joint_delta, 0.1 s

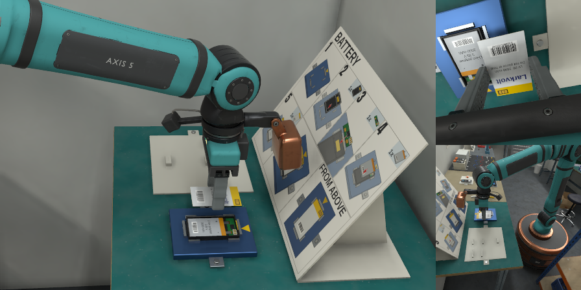R joints 5 5 105 1 70 18, 691 -52 54, 0 1 -100, 39 92 1, 53. Camera 212 -779 716, 46 70 -54, 86 -50 7

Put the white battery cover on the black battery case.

R537482528496491464497
